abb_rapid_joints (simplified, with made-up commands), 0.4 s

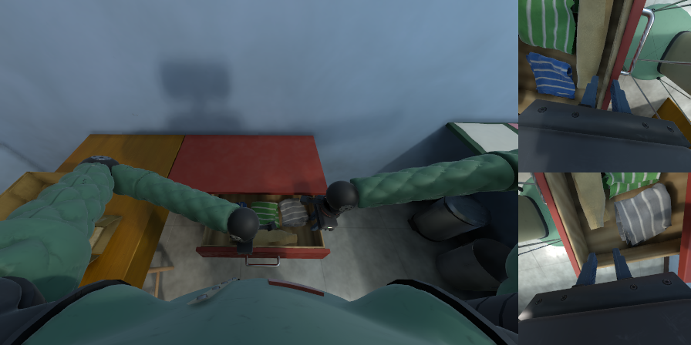R joints 85 62 -125 145 55 -61 0, 390 -209 792, 0 16 -99, 100 -1 -1, 29. L joints 60 34 -106 143 46 -93 22, 327 43 770, 6 1 -100, -100 1 -6, 24. Torso joints 682. Base. Head 0 52. Camera 136 -2 1434, 62 0 -79, 0 -100 0
T_ROB_R: MoveAbsJ [85.3,61.7,-124.9,144.5,55.2,-61.4,0.4], v10, fine, tool0;
T_ROB_R: g_MoveTo 29.1;
T_ROB_L: MoveAbsJ [60.5,33.9,-106.1,143.3,46.1,-93.4,21.6], v10, fine, tool0;
T_ROB_L: g_MoveTo 23.6;
Set_torso [682.1];
Set_base [0.0,0.0,0.0];
Set_head [-0.1,51.6];

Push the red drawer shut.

T_ROB_L: MoveAbsJ [57.5,28.2,-107.3,144.0,42.4,-97.7,27.1], v150, fine, tool0;
Set_base [0.0,0.1,0.0];
Set_head [0.1,51.5];
